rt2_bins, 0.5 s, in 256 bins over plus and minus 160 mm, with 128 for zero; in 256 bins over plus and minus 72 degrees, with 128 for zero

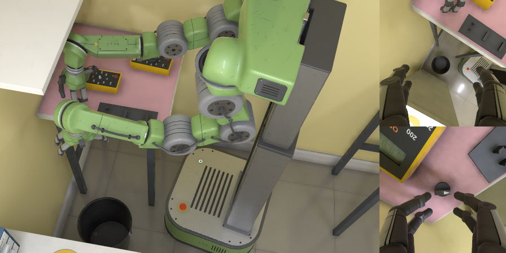R 613 109 35, 13 20 -97, -83 56 0, 44, tips 19 -30 146, 18 30 146, -18 29 146, -18 -30 146. L 460 300 141, 15 -21 -97, -76 -65 3, 126, tips 18 74 147, 18 -74 147, -18 -74 147, -18 74 147. Base. Camera -10 858 1366, 12 -51 -85, -94 -33 7

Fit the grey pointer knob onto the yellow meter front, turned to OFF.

0 127 128 120 128 128 127 177 128 132 128 128 124 128 128 125 128 128 132 128 128 128 128 128 128 128 0 128 128 128 128 128 128 128 128 128 128 128 128 128 128 128
